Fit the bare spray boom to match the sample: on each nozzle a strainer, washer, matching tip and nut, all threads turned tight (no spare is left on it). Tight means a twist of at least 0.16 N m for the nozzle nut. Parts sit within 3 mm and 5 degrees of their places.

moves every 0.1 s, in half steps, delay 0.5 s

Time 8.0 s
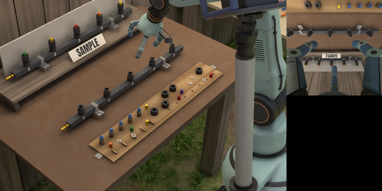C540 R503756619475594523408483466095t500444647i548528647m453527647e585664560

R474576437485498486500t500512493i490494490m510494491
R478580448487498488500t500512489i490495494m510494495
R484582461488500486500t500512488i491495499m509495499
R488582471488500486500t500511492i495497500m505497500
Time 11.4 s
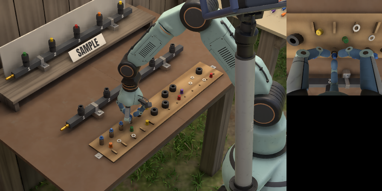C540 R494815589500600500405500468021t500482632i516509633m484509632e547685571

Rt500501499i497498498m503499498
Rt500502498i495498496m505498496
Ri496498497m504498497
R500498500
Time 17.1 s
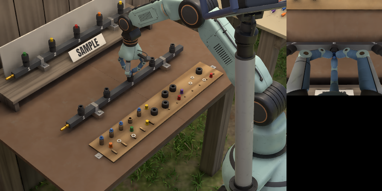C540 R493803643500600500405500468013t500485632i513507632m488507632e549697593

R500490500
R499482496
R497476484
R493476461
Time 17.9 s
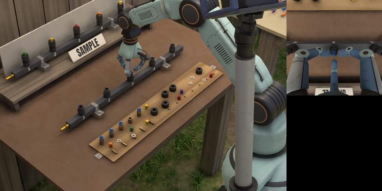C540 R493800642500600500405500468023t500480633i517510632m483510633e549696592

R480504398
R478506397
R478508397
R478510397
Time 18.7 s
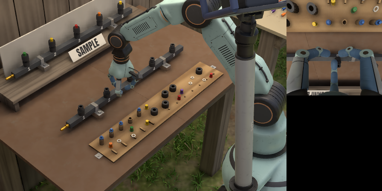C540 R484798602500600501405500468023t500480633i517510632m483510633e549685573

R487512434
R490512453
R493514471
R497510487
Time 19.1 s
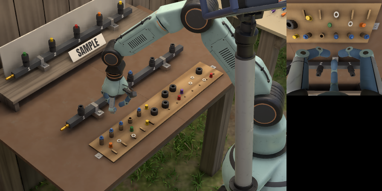C540 R480800583500600501405500468023t500480633i517510632m483510633e547684567

R499506496
hold
hold
hold
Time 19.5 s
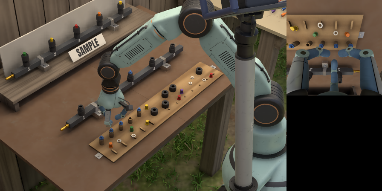C540 R477803570500600500405500468023t500480633i517510632m483510633e544685561

R500502500
hold
hold
hold
R501512502
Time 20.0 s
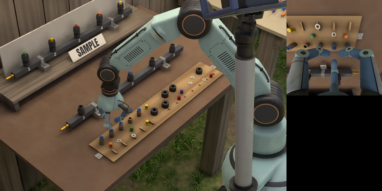C540 R477804569500600500405500468023t500480633i517510632m483510633e543686561

R501526502
R500540500
R500546500
R500536500
R500524500
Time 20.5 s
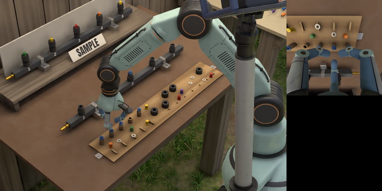C540 R477804569500600500405500468023t500480633i517510632m483510633e543686561

R500510500
hold
hold
hold
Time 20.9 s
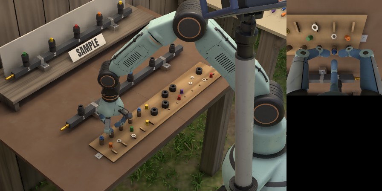C540 R477813569500600500405500468023t500480633i517510632m483510633e539690562

hold
hold
R502500499
hold
hold
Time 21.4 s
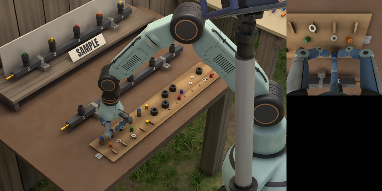C540 R477815569500600500405500468023t500480633i517510632m483510633e538691562

hold
Rt500505500i496498500m504498500
hold
Rt500505500i496498500m504498500
Rt500504500i496498500m504497500
Rt500504500i496498500m504497500
Rt500504500i496498500m504497500
Rt500499500i498499500m500500499
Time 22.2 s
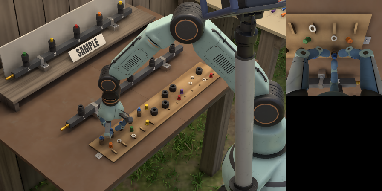C540 R477815569500600500405500468020t500482633i516509633m484509633e538691562

Rt500501499i497498498m503498498
Rt500503497i495497496m505497496
Rt500503498i497498497m505498497
R500500500i496498497
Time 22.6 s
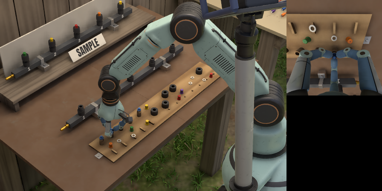C540 R477815569500600500405500468011t500487633i512507633m488507633e538691562

R500494500
R500486500
R500478500t500502499i497498498m504498498
R500472500
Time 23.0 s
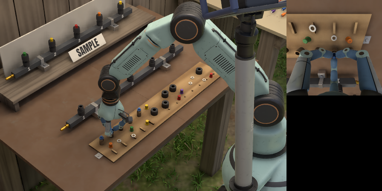C540 R477815569500600500405500468010t500487633i511506633m488506633e538690562

R499468498
R494466502m503498498
R484464512
R467462523
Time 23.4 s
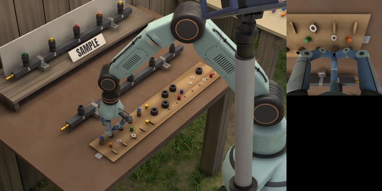C540 R477813569500600500405500468010t500487633i511507633m488507633e539689562

R447462536
R433462545
R426462549
R426466549
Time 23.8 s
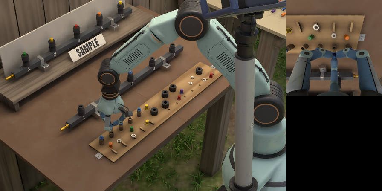C540 R477807569500600500405500468010t500487633i511506633m489507633e542687561

R433472545
R444480539t500503498m504497498
R453486531m503497498
R466494522t500502498i497499498
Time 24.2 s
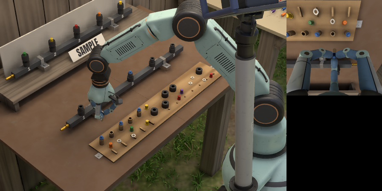C540 R464797578500600500405500468010t500487633i511506633m489507633e537692564

R479504513
R490506506
R497506503
hold
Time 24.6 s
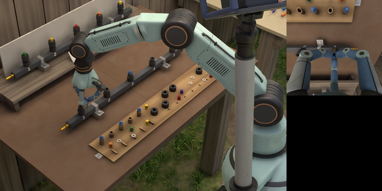C540 R451792587501600500405501468010t500487633i511507633m489507633e530703568

hold
hold
hold
R500502500
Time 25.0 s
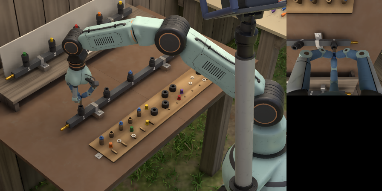C540 R447792590500600500405500468010t500487632i511507633m488506633e528707568

hold
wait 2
R498508501i498498499m504498497
R497518503
R498522501
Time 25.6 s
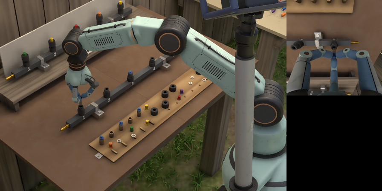C540 R447793590500600500405500468010t500487632i511507633m488506633e528707568

R500518500
hold
hold
hold
R500514500
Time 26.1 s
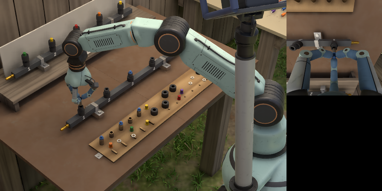C540 R446795590500600500405500468010t500487632i512507633m489506633e527708569

R500528500
R501530502
R498524501
R500514500
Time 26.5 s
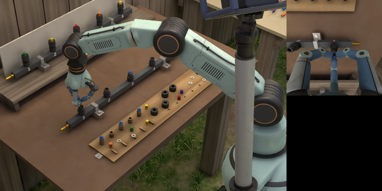C540 R446797590500600500405500468010t500487632i512507633m489506632e527709569

R500504500i497498497m503499498
hold
hold
Rt500501499i498499499m501499499
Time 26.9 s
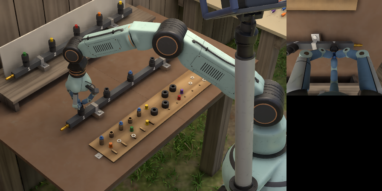C540 R447802590500600500405500468010t500487632i512507633m489506632e526711569

Rt500499500i500500501m500499500
Rt500498500i502501500m498501500
Rt500495500i504502500m496502500
Rt500494500i506503500m494504500
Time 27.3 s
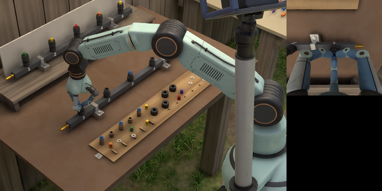C540 R447803590500600500405500468010t500487632i512507633m489506632e526711569

Ri504503500
hold
hold
R500496500
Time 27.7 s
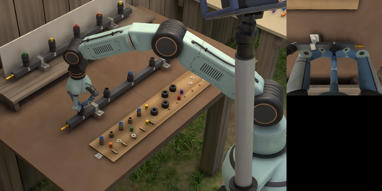C540 R446803590500600500405500468011t500486632i512507633m489506632e526711569

R500490500
R503482497
R508474491
R517474474
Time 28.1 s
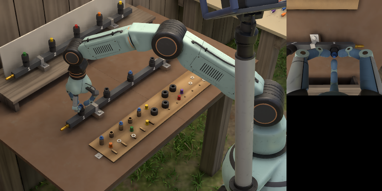C540 R446803590500600500405500468023t500480632i517510633m483509632e526711569

R531482457
R545494439
R555504423
R558512420
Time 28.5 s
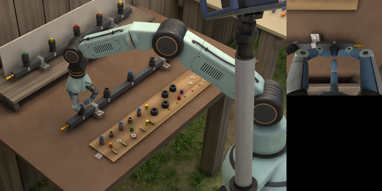C540 R447800590500600500405500468024t500480632i517510633m483510632e527708569

R555518423
R548518434
R539518447
R528518462
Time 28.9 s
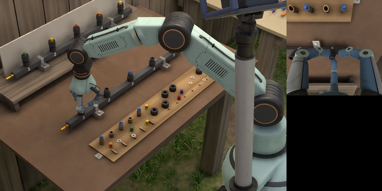C540 R454797579500600500405500468024t500480632i517510633m483510632e533697563

R514516480
R506512492
R502508496
hold
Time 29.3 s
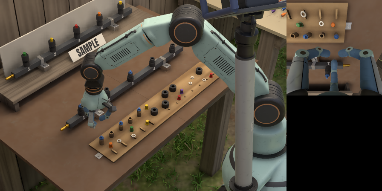C540 R464800565500600501405500468024t500480632i517510633m483510632e537691559

hold
hold
R501502502
hold
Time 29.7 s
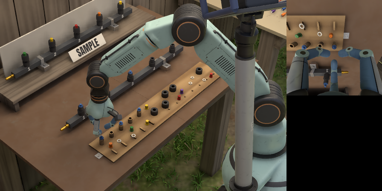C540 R468804560500600500405500468024t500480632i517510633m483510632e538689557

hold
hold
R498512501
R498526501
R500540500
